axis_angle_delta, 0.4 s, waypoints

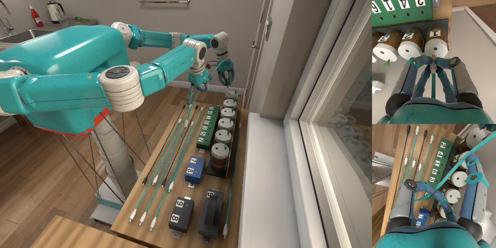R 471 156 250, 4 38 -92, 91 -40 -13, 1, tips 0 -7 112, 76 0 121, 0 7 112, -85 0 118. L 574 361 187, 31 -8 -95, -58 78 -25, 7, tips 0 11 122, 12 0 123, 0 -9 122, -8 0 122. Base. Camera 628 -539 672, -24 72 -66, 96 29 -4

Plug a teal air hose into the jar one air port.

right position: 0.2 0.1 -0.7; rotation: -0.06 0.19 -0.98 0.2; gripper: 0.0; thumb: 0.0 0.7 -0.6; index: 0.0 0.0 0.0; middle: 0.0 -1.2 -0.9; ring: 0.0 0.0 0.0
left position: 1.2 0.4 -2.2; rotation: 0.21 0.19 0.96 1.4; gripper: 0.0; thumb: 0.0 -2.2 -1.5; index: -3.1 0.0 -2.4; middle: 0.0 2.5 -1.8; ring: 2.5 -0.1 -1.8
base: 0.0 0.0 0.0
